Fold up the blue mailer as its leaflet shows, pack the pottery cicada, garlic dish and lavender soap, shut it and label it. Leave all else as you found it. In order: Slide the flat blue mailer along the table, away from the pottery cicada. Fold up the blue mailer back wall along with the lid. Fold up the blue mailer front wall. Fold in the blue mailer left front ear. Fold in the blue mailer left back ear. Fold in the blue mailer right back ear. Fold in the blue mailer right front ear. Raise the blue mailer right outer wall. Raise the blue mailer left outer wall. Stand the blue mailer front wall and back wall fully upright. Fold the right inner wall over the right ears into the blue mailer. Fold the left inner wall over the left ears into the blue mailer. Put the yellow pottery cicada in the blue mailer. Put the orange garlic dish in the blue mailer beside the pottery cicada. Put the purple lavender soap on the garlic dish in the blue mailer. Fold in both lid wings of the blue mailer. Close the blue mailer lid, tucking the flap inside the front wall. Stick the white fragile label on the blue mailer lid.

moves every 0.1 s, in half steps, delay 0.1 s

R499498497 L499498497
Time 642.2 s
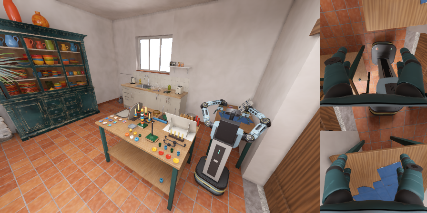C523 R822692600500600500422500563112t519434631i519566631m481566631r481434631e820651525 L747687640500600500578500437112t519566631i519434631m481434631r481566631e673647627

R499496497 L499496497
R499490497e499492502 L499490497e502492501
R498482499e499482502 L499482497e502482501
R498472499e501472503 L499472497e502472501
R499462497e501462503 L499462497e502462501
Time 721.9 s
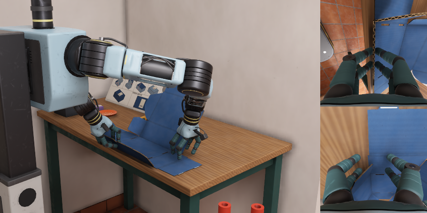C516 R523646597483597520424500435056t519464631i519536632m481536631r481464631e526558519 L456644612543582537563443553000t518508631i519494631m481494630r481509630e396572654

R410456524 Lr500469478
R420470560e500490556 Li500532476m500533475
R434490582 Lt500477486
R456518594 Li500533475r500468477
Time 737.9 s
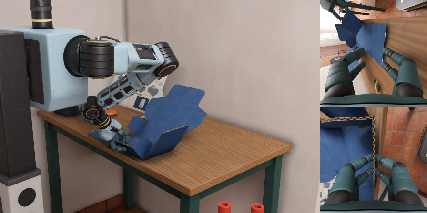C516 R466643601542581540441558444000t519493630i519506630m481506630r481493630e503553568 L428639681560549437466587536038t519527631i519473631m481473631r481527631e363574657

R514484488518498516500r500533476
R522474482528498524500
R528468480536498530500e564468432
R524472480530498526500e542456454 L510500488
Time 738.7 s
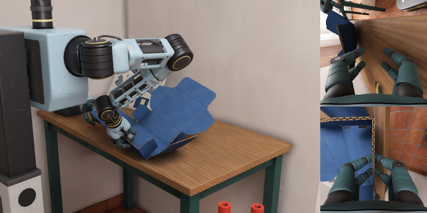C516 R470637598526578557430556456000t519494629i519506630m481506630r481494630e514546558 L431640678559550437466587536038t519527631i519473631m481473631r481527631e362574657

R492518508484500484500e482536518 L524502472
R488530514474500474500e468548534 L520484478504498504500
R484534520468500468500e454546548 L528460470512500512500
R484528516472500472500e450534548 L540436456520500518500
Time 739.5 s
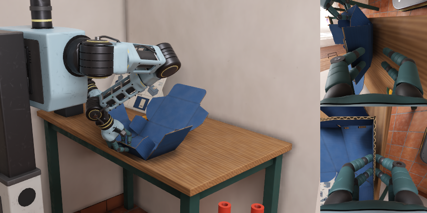C516 R468643601542581541442559444000t519494629i519506630m481506630r481494630e505554566 L444630665553565445455576547038t519527631i519473631m481473631r481527631e354566659

R500500498 L570482422520500520500
L572498422520500518500
L572512422520500518500
L572522422522500520500
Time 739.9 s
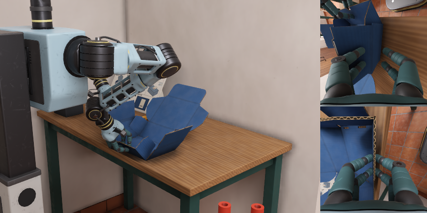C516 R468643601542581541442559444000t519494629i519506630m481506630r481494630e505554566 L456626653544577454446564556037t519527631i519474631m481473631r481527631e360562661

L570530424524500524500e602498502
L556528438524500520500i500498500e592492500
L534518460
L498500498502500500500
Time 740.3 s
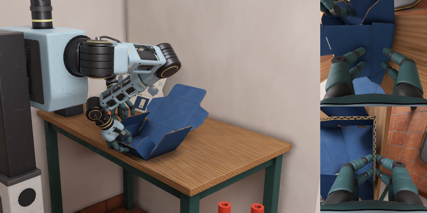C516 R468643601542581541441559444000t519494629i519506630m481506630r481494630e505554567 L467631641533587465439549563037t519527631i519474631m481473631r481527631e375561662

L460478538484500486500i500496501
L428468572474500476500
L410470592470500472500
L402484600472500472500
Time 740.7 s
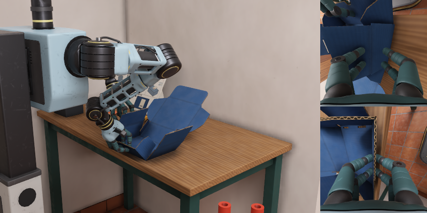C516 R468643601542581541441559444000t519494629i519506630m481506630r481494630e505554567 L464629644537584461442554561038t519527631i519473631m481473631r481527631e369561662

L402504600472498472500
L404516598470498472500i500501500e446518482
Rt500520488i500466474m500468476 L406520596468500470500e472522484
L420498582480500478500
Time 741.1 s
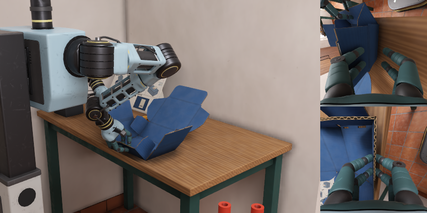C516 R468643601542581541441559444000t519494629i519506630m481506630r481494630e505554566 L448628661550569448452572550039t519527631i519472632m481473631r481527631e355564660

L446462554502498492500
L478424520524498512500
L504394492544498528500
L524388474556498536500
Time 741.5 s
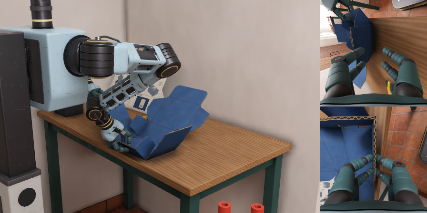C516 R468643601542581541441559444000t519494629i519506630m481506630r481494630e505554566 L437624672554564446457577547038t519527631i519473632m481473631r481527631e349562658

L540398464562496538500
L562430456562494538500
L588472448560492536500e598476530
L612508442558490534500e642484530
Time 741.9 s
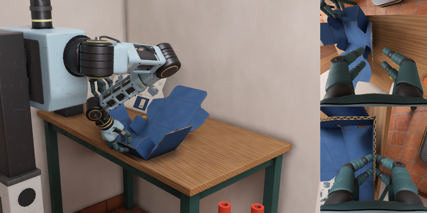C516 R468643601542581541442559444000t519494629i519506630m481506630r481494630e505554566 L443608667538588472442546567038t519527631i519473632m481473631r481527631e349553660

L624532438558488532500
L616552444550490526500
L592576456536494518500
L560576470520496510500
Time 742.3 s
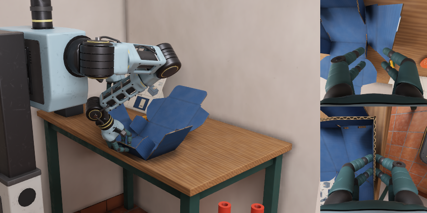C516 R468643601542581541441559444000t519494629i519506630m481506630r481494630e505554567 L462612659519598505432510573038t519527631i519473632m481473631r481527631e375551664

L530552484510498504500
hold
hold
hold
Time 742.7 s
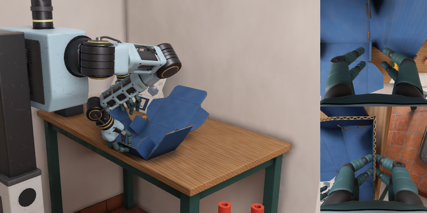C516 R468643601542581541442559444000t519494629i519506630m481506630r481494630e505554567 L469621656515598515431500572038t519527631i519473632m481473631r481527631e387555662

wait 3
L498500498
L498502498
hold
hold
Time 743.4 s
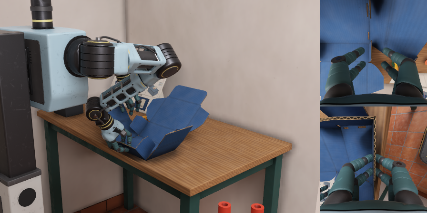C516 R468643601542581541441559444000t519494629i519506630m481506630r481494630e505554567 L469622656515598514431500572038t519527631i519473632m481473631r481527631e387555662

hold
L510518502
L518536504500502500500
L524550506
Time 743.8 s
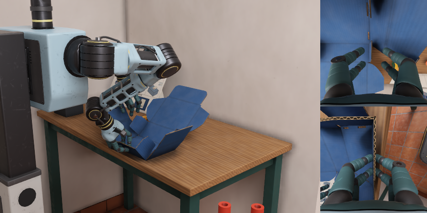C516 R468643601542581541442559444000t519494629i519506630m481506630r481494630e505554567 L470624656515598514431500572038t519527631i519473632m481473631r481527631e387555662

L520552506
L516550506
L510544504
L504530502
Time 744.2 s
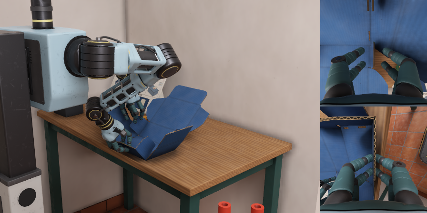C516 R468643601542581541441559444000t519494629i519506630m481506630r481494630e505554567 L474633657515598514431500573038t519527631i519473632m481473631r481527631e392559660

hold
hold
hold
hold
Lm500507502r500494502
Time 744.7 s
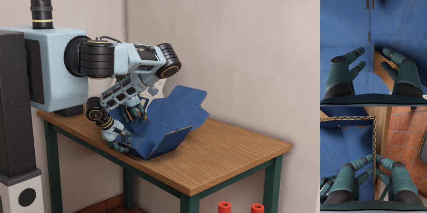C516 R468643601542581541442559444000t519494629i519506630m481506630r481494630e505554567 L474636658515598514431500573038t519527631i519473632m481473631r481527631e392561659

Lm500515496r500486496
Lm500515496r500485496
Rt500519489i500466473 Lm500514495r500486495
Lm500513495r500488495
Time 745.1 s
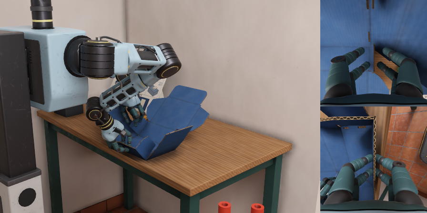C516 R468643601542581541442559444000t519494629i519506630m481506630r481494630e505554567 L474636658515598514431500573038t519527631i519473632m481486628r481514628e392561659

Lm500512496r500489497
Lm500511496r500490497
Lm500512494r500489496
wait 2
R504496502490500508500 L494500488
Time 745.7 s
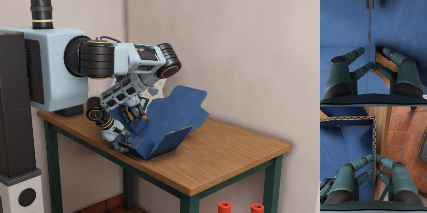C516 R468643601542581541441559444000t519494629i519506630m481506630r481494630e505554567 L474636658515598514431500573038t519527631i519473632m481493627r481508627e392561659

R508492506482500518500 L486502478
R512490510476500524500 L480504470
R514490510474500528500 L478508468
R514490512474500528500 L478510470e492502502
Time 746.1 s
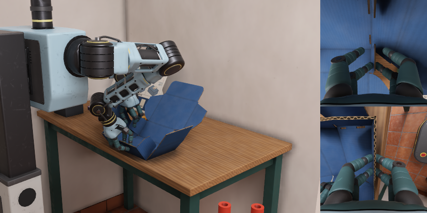C516 R469643602536587534437549440000t519494629i519506630m481506630r481494630e508551564 L472636655515598514431500573038t519527631i519473632m481493626r481508627e391562659

R514490512474500528500 L478514470e492500502
R514492514474500528500 L478516470
R514492514474500528500 L478520472
R514494514474500528500e514490482 L478522474
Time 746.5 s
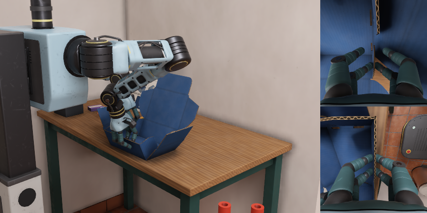C516 R471641604521596520431529434000t519494629i519506630m481506630r481494630e513547558 L469637650515598515431500573038t519527631i519473632m481494626r481508627e389562660

R514496514474500528500e510494488 L480522478
R514496514474500528500 L484518484
R514498514476500528500
R510500510482500520500
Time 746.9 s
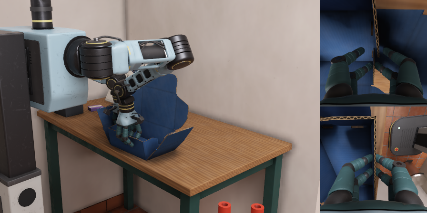C516 R473641606505600504428506431000t519494629i519506630m481506630r481494630e515546556 L466641646515598515431500573038t519527631i519473632m481494626r481508627e388563660

hold
R500502500
hold
hold
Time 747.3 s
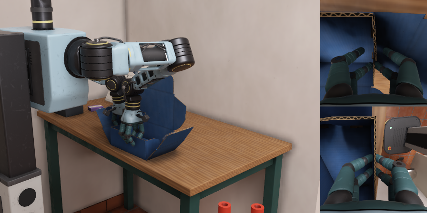C516 R474640607496600497428494431000t519494629i519506630m481506630r481494630e516547555 L465641646515598514431500573038t519527631i519473632m481494626r481508627e387564660

R500502500498500502500
R500502500496500504500
Ri500465472
R500502500
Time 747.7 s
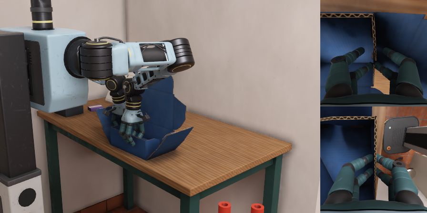C516 R474640607494600495428492431000t519494629i519506630m481506630r481494630e516548555 L465641646515598514431500573038t519527631i519473632m481494626r481508627e387564660

hold
hold
Lt500493500i500508499
Lt500486500i500512498
Lt500483498i500515496
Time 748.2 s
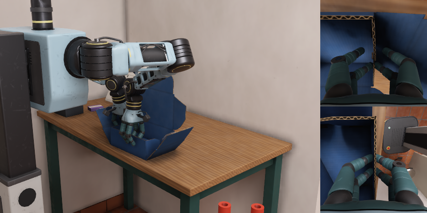C516 R474640607493600495428492431000t519494629i519506630m481506630r481494630e516548555 L465641646515598514431500573036t519526631i519474631m481494626r481508627e387564660

Lt500483497i500514495
Lt500483495i500514494
Li500512495
Lt500488495i500511495
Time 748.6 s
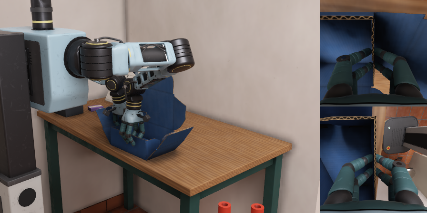C516 R474640607493600495428492431000t519494629i519506630m481506630r481494630e516548555 L465641646515598514431500573000t519505628i519490627m481494626r481508627e387564660

Lt500484493i500512495
hold
Lt500494497
Lt500492494i500514494
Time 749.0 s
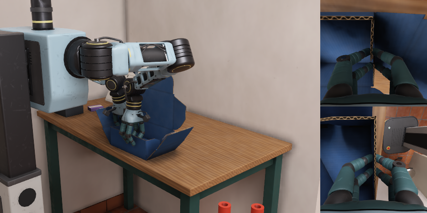C516 R474640607494600495428492431000t519494629i519506630m481506630r481494630e516548555 L465641646515598514431500573000t519501628i519488628m481494626r481508627e387564660

Lt500489492
hold
Lt500489492
Rt500513493i500473482m500476485r500524485
Rt500499502i500486494m500489496r500511496
Rt500470507i500519505m500520505r500478506
